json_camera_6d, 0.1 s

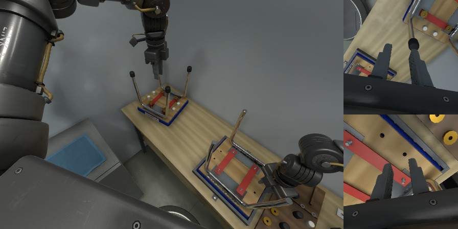R 386 300 570, 0 65 76, 13 76 -64, 26. L -58 -177 601, 1 65 76, 34 -72 61, 29. Base. Camera 753, 0 -65 -76
{"right": {"position": [0.386, 0.300, 0.570], "rotation": [0.991, -0.103, 0.083, 0.132, 0.756, -0.641], "gripper": 0.026}, "left": {"position": [-0.058, -0.177, 0.601], "rotation": [-0.941, -0.253, 0.225, 0.339, -0.717, 0.609], "gripper": 0.029}, "base": [0.000, 0.000, 0.000]}

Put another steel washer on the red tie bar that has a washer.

{"right": {"position": [0.424, 0.316, 0.555], "rotation": [0.983, 0.136, -0.120, -0.181, 0.751, -0.635], "gripper": 0.026}, "left": {"position": [-0.058, -0.177, 0.601], "rotation": [-0.941, -0.253, 0.225, 0.339, -0.718, 0.608], "gripper": 0.029}, "base": [0.000, 0.000, 0.000]}
